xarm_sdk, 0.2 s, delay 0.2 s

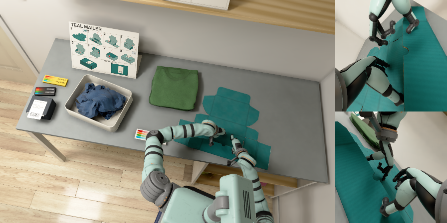R 499 -41 50, 26 14 -96, 84 46 29, 32, tips 13 9 91, 13 69 91, 5 37 63. L 530 42 10, 0 1 -100, -67 75 1, 62, tips 13 10 102, 13 -91 103, 5 -37 62. Base. Camera -124 168 1496, 41 13 -90, 39 -92 5
right.set_servo_cartesian([499.1, -41.0, 49.7, 163.1, 0.1, 118.4])
right.set_gripper_position(335)
right.move_thumb(12.6, 8.8, 90.9)
right.move_index(13.1, 69.5, 91.4)
right.move_middle(5.0, 36.8, 62.6)
left.set_servo_cartesian([529.7, 42.2, 10.1, 179.3, 0.4, -138.2])
left.set_gripper_position(650)
left.move_thumb(12.9, 10.4, 102.0)
left.move_index(12.9, -91.0, 103.0)
left.move_middle(4.9, -36.6, 62.5)
base.move(0.0, 0.0, 0.0)

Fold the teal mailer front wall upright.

right.set_servo_cartesian([481.2, -68.6, 57.0, 163.1, 0.0, 120.7])
right.set_gripper_position(338)
right.move_thumb(12.7, 8.3, 90.8)
right.move_index(13.1, 69.5, 91.3)
right.move_middle(5.7, 36.8, 62.2)
left.set_servo_cartesian([528.9, 41.6, -2.7, 179.8, 0.1, -138.4])
left.set_gripper_position(495)
left.move_thumb(16.8, 5.5, 102.9)
left.move_index(16.8, -91.2, 101.8)
left.move_middle(4.9, -36.6, 62.4)
